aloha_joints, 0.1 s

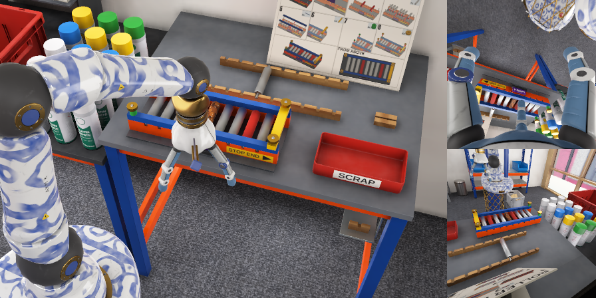R joints 10 1 -12 120 0 58 -112, 375 -126 224, 0 0 -100, 0 100 0, 142, tips 0 -82 147, 71 41 147, -71 41 147. Torso joints 538. Base. Camera -233 -473 1077, 60 28 -75, 41 -91 -1
[0.175, 0.026, -0.208, 2.098, 0.006, 1.018, -1.957, 1.00, 0.000, -0.082, 0.147, 0.071, 0.041, 0.147, -0.071, 0.041, 0.147, 0.538, 0.000, 0.000, 0.000]

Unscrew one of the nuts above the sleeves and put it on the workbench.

[0.175, 0.029, -0.208, 2.095, 0.007, 1.019, -1.957, 1.00, 0.000, -0.082, 0.147, 0.071, 0.041, 0.147, -0.071, 0.041, 0.147, 0.538, 0.024, 0.006, 0.005]
